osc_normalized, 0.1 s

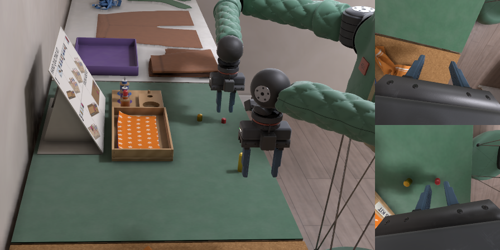R 543 -210 53, 0 0 -100, -99 11 0, 30. L 650 429 182, 0 0 -100, -99 11 0, 59. Camera 1134 1622 891, -22 -88 -43, -97 22 6

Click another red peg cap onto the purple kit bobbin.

[0.005, 0.002, -0.004, 0.000, 0.000, 0.000, 0.45, 0.000, 0.000, 0.000, 0.000, 0.000, 0.000, -0.07]
